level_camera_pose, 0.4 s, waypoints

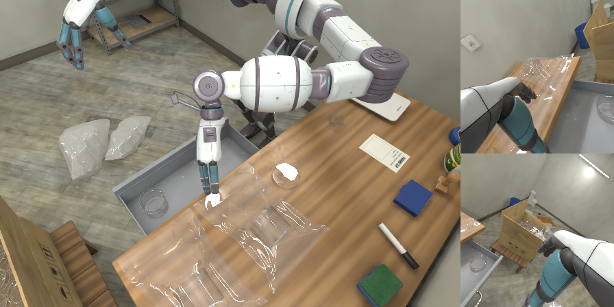R -352 401 631, 0 100 0, -75 0 -67, 119, tips 21 -14 152, 30 130 154, 6 130 155. L -61 649 407, 0 100 -1, -9 1 100, 119, tips 21 14 152, 30 -130 153, 6 -130 155. Camera 1544, 1 81 58, 100 -1 0
R412600408500600500425500433119t500500500i500500500m500500500 L485662352500600499491501600119t500500500i500500500m500500500

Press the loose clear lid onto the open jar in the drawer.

R412601408 L526660356501600501480499598119i500501500
